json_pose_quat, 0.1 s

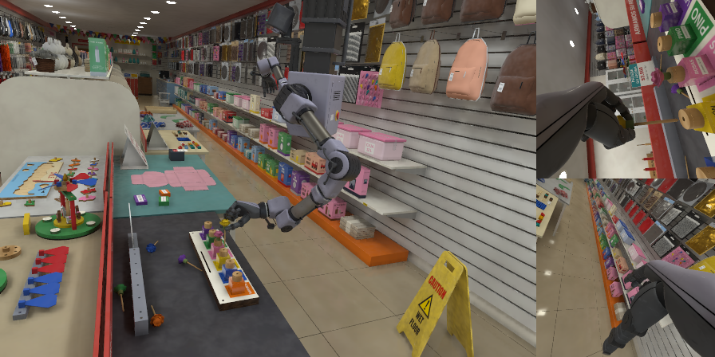R 540 -747 609, -6 -20 -98, 15 -97 19, 96, tips 15 -12 123, 26 105 124, 5 106 125, -16 106 122, -40 102 103. L 166 442 190, 34 85 -41, -93 25 -26, 3, tips 15 -34 125, 22 -59 125, 5 -44 66, -12 -42 59, -28 -39 53. Base. Camera -407 1513 745, 35 -89 -28, -92 -39 8
{"right": {"position": [0.540, -0.747, 0.609], "rotation": [0.097, 0.992, 0.072, -0.039], "gripper": 0.096, "thumb": [0.015, -0.012, 0.123], "index": [0.026, 0.105, 0.124], "middle": [0.005, 0.106, 0.125], "ring": [-0.016, 0.106, 0.122], "little": [-0.040, 0.102, 0.103]}, "left": {"position": [0.166, 0.442, 0.190], "rotation": [0.488, -0.566, 0.621, 0.238], "gripper": 0.003, "thumb": [0.015, -0.034, 0.125], "index": [0.022, -0.059, 0.125], "middle": [0.005, -0.044, 0.066], "ring": [-0.012, -0.042, 0.059], "little": [-0.028, -0.039, 0.053]}, "base": [0.000, 0.000, 0.000]}

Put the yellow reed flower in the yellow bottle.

{"right": {"rotation": [0.097, 0.992, 0.073, -0.040]}, "left": {"position": [0.166, 0.443, 0.182], "rotation": [0.491, -0.568, 0.618, 0.234], "gripper": 0.000, "thumb": [0.016, -0.040, 0.123], "index": [0.022, -0.054, 0.123], "little": [-0.027, -0.040, 0.053]}}
